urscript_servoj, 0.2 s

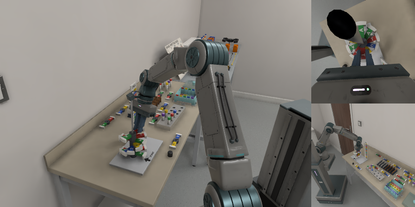R joints 105 34 20 92 8 64 -118, 120 -513 940, 31 15 -94, 45 -89 0, 14. Torso joints 471. Base. Camera 392 270 1491, -37 -81 -46, -92 40 2
servoj([1.8266, 0.5949, 0.3416, 1.6096, 0.1448, 1.1103, -2.0661])
rq_move(223)
set_torso([0.471])
set_base([0.000, 0.000, 0.0000])

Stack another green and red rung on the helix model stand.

servoj([1.8269, 0.5940, 0.3419, 1.6083, 0.1451, 1.1127, -2.0661])
rq_move(184)
set_base([0.000, 0.000, -0.0004])
